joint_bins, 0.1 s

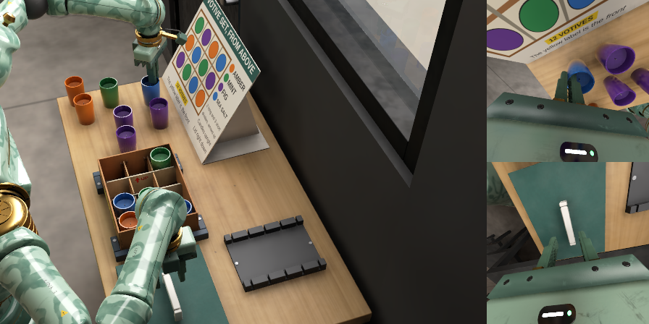R joints 111 84 -89 136 -125 114 -67, 389 -342 114, 1 -1 -100, 99 -15 1, 40. L joints 112 45 -99 81 126 -102 21, 621 296 89, 0 -1 -100, -72 -70 0, 4. Torso joints 167. Base. Camera 132 -1102 1258, 34 61 -71, 88 -47 2

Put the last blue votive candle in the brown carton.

128 128 128 128 128 127 128 93 137 127 126 127 138 120 132 0 129 128 128 128
